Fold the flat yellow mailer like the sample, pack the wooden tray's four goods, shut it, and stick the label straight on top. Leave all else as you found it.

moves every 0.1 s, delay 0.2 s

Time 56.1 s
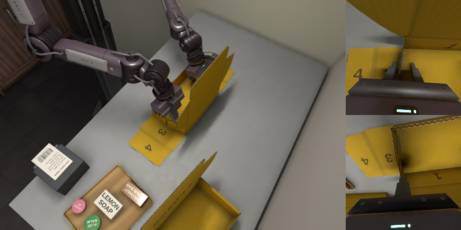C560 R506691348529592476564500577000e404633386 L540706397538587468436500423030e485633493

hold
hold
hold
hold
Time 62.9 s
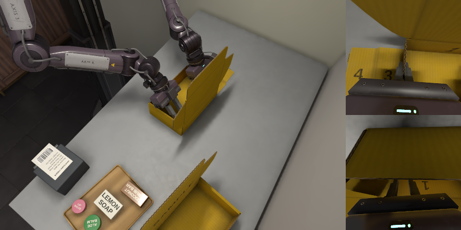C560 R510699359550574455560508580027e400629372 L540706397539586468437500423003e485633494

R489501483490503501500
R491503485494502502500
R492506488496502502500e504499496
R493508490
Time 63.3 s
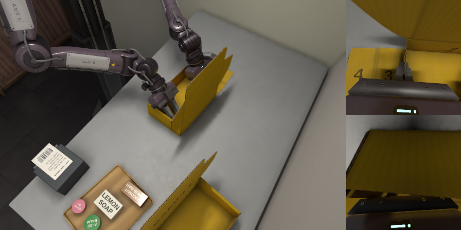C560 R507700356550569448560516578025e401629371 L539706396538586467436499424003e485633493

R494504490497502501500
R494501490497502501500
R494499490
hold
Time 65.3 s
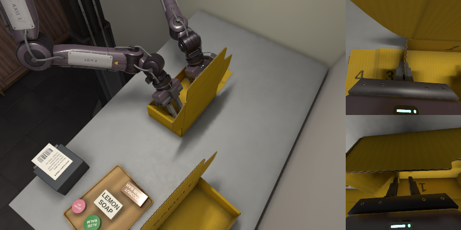C560 R509700361542581459562507578027e402630375 L539706396538586467435499424003e485633494

hold
R500500499499500500500
R497499492495499498500
R494499484490498496500
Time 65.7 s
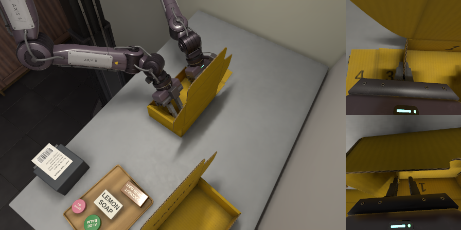C560 R510700361542581459562507578027e402630375 L539706396539586467435500424003e485633494

R492499481488497495500e494494484
R492499481489498495500e495494487
R494500486492499498500
R494504489494500501500
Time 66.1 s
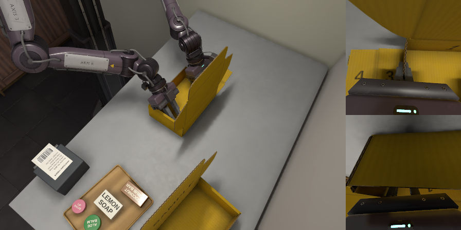C560 R507700355549572450560514579026e400629371 L539706396538586466436499424003e484633494

R494507491
R495508492
R495504492498501501500
R495501492
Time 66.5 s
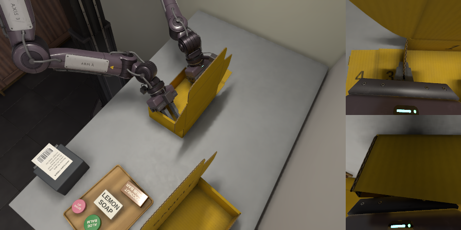C560 R507701353550568447559518578026e401628370 L539706396539586467436500423003e485633493

R495500492498501501500
hold
hold
R495505493
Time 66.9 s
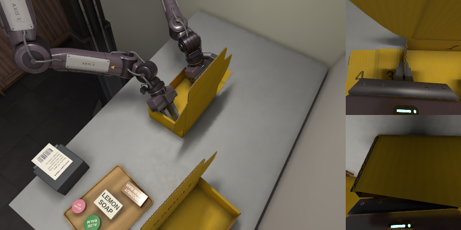C560 R506701353549568446559520578026e401628370 L539706396539586467436500424003e485633493

R494511494498501501500
R492519495
R491527496
R490528496499501501500
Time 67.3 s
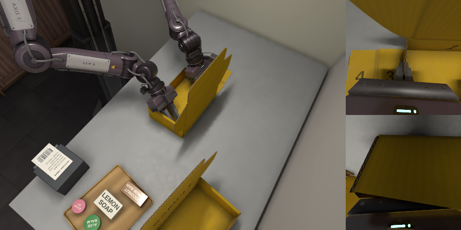C560 R506701353549568445559521578026e402628370 L539706396539586467435500424003e485633493

hold
R502501498500500499500 L501501498500500500500
hold
R502500497 L501501499
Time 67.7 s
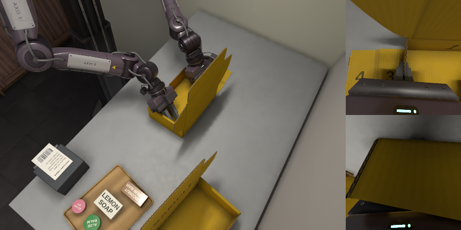C560 R506703353547569445558523578026e403628371 L539706396538586467435500424003e485633493

hold
R498501501500501498497
R498499502502501498500 L499503502
R499495502504501497500 L499508502
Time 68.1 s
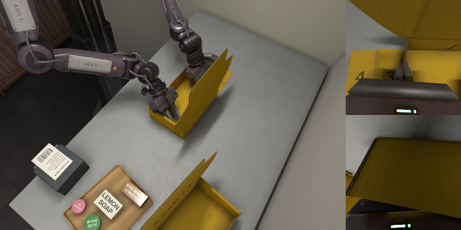C560 R507702353548569445558523578027e403629370 L540706395539586467435500424003e485633493

R502493507510502498510 L499510502
R508496514517502502500
R509498515516501504500
hold
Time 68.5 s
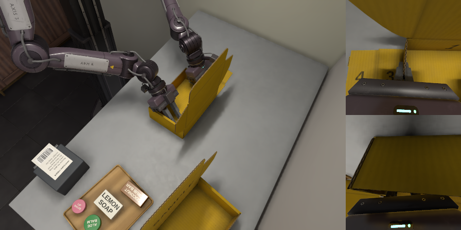C560 R508700355548574452560512579028e400628371 L540706395538586466435499424003e485633493

R501500503502500501496
hold
hold
hold
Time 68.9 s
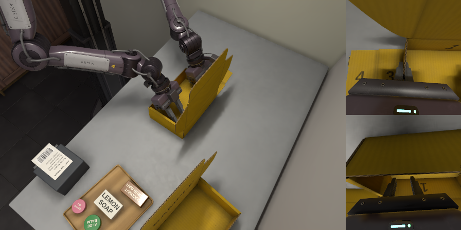C560 R509700358545580460560506580037e400629373 L540706395538586466435499424003e485633493

hold
hold
hold
R501479499500496499540
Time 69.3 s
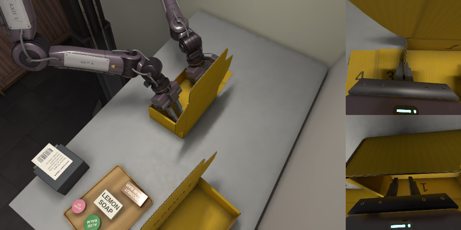C560 R509700358545580460560506580028e400629373 L540706395538586466435499424003e485633493

R501459498500492498540
R496455490501490497540
R491461482501490498540e472491491
R488466474501490498527
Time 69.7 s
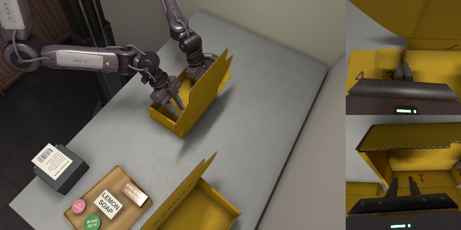C560 R509688357550579464554504584036e396628371 L540706395538586466435499424003e485633493

R486470469501490497500
R485473467501490497500
R488477468500490498500
R504496475500489498500
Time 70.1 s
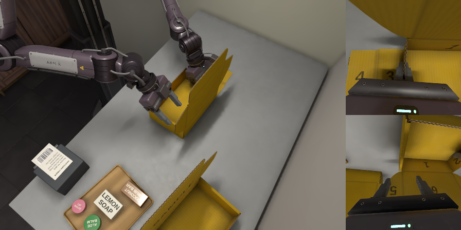C560 R503674345558577473540501591070e384624369 L540706395538586467435499424003e485633493

R520515485501490498500
R521514498501494499500
R512505510
R498500518500501500500
